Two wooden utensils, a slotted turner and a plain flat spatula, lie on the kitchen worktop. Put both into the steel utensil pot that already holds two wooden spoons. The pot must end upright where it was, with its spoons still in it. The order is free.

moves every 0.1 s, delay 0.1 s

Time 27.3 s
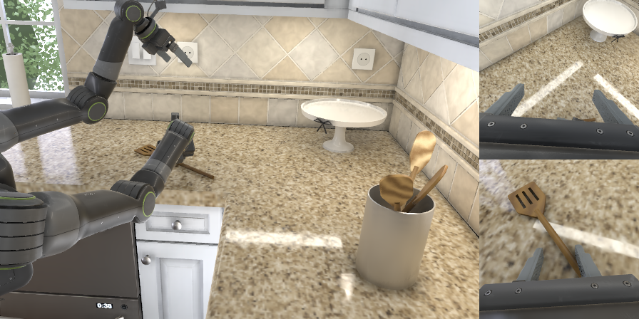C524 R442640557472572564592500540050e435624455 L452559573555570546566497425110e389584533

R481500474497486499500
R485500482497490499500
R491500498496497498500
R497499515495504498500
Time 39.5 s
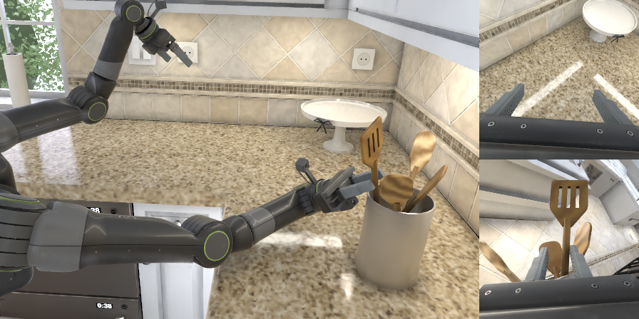C524 R567587430549442435435524428034e481620421 L452559572554570546566497425110e389584533

R473496529
R469496535
R469496536
R467494533
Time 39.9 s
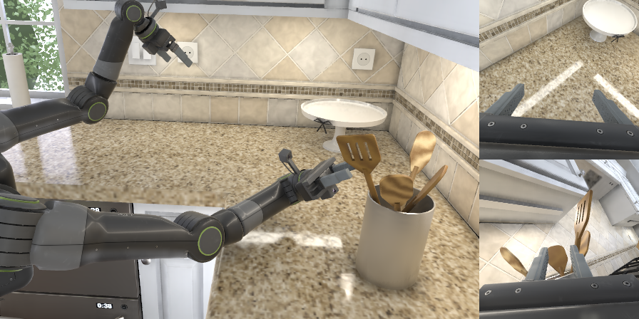C524 R557586444549442435435524428034e475620429 L452559572554570546566497425110e389584533

R465488529
R468485522
R474485514
R483490506
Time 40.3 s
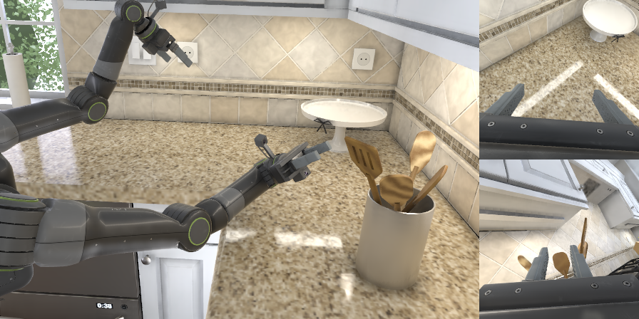C524 R543582456549442435435524428034e469623435 L452559572554570546566497425110e389584533

R493495501
hold
hold
hold
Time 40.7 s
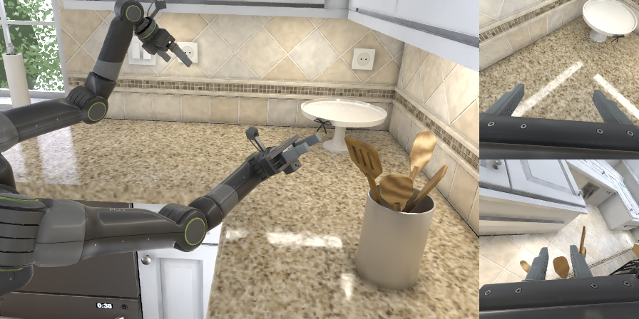C524 R541580458549442435435524428034e468623436 L452559572555570546566497425110e389584533

R498499497
hold
hold
hold
